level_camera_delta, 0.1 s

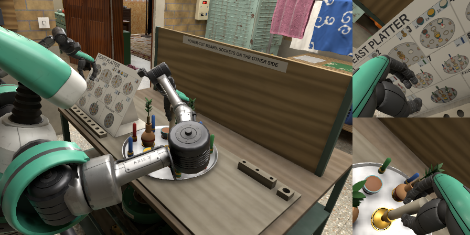R 19 449 904, -1 100 0, 66 0 75, 15, tips 15 30 124, 24 60 125, 6 60 126, -10 43 56, -22 42 51. L -381 410 1167, -1 100 0, -67 -1 -74, 25, tips 15 -27 124, 23 -67 126, 7 -67 125, -10 -40 66, -22 -39 60. Base. Camera 620, 3 45 89, 100 -7 0

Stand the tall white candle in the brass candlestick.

R500499500500499500502t500499500i500501500m500502500r500500500l500500500 L500500500500500500501t500500500i500500500m500500500r500500500l500500500 B500500500
